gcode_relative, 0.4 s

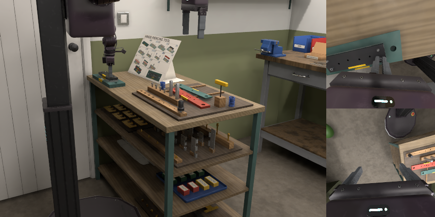R 338 -371 1236, 0 0 -100, 0 100 0, 110. L 235 572 883, 0 0 -100, -14 -99 0, 8. Base. Camera -157 -1420 1361, 33 89 -33, 94 -34 1

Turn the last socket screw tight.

T1 G91 G1 X0.1 Y0.3 Z0.0
T2 G91 G1 X0.3 Y-0.1 Z-0.3 A-0.2 B-0.1 C-44.3 S23.0
